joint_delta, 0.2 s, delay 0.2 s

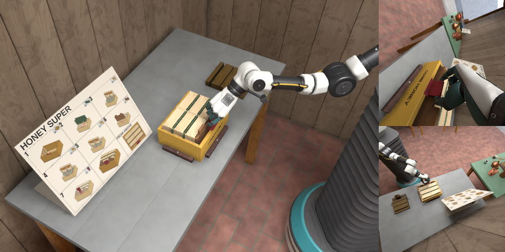R joints 43 -2 59 15 -58 -66, 698 -182 129, 41 -28 -87, 59 81 2, 25, tips 13 19 124, 18 74 125, 7 45 63, -10 43 55, -22 42 50. Torso joints 402. Base. Camera 898 726 1163, -8 -65 -76, -99 12 0

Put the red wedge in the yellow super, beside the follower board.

R498499510495488502485t504532491i501468489m500499500r500500500l500500500 B500500500
